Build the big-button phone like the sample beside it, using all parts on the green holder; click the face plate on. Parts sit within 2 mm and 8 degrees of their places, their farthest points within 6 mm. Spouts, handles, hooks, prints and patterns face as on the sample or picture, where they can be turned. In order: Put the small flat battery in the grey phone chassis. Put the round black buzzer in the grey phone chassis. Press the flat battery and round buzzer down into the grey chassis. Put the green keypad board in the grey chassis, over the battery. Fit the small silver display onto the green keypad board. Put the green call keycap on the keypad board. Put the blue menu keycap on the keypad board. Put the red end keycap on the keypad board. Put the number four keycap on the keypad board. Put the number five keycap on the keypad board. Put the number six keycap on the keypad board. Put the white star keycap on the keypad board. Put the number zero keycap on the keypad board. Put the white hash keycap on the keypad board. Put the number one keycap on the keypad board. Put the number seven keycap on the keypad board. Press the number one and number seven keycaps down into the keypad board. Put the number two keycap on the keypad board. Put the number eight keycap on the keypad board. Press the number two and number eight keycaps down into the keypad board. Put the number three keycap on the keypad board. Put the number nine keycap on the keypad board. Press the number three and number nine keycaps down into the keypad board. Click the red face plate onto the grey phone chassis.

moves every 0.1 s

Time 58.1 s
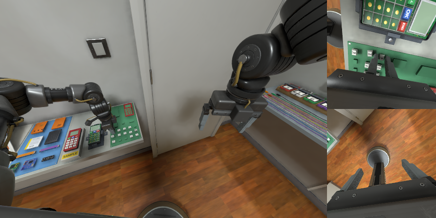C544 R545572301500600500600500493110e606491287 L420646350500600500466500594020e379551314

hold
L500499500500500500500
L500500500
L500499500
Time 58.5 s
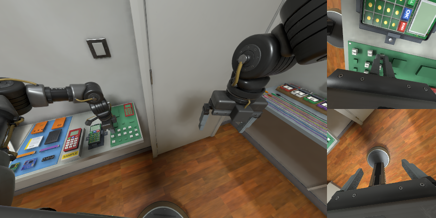C544 R545572301500600500600500493110e606491287 L421646350500600500466500594010e379551314

L500495500
L498489499
L491485496
L482484491
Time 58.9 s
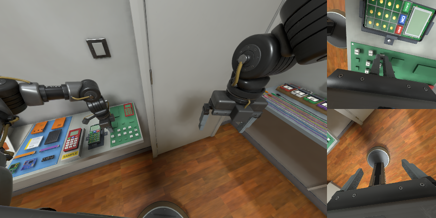C544 R545572301500600500600500493110e606491287 L418641349500600500466500594010e377549313

L469485485
L459486480
L454489478
L456492478e469496465
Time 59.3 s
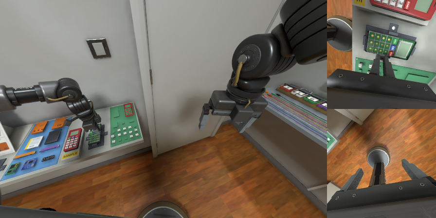C544 R545572301500600500600500493110e606492287 L402636341500600500466500594010e365546301

L464498482e476498471
L474503488
L487506494
L496507498
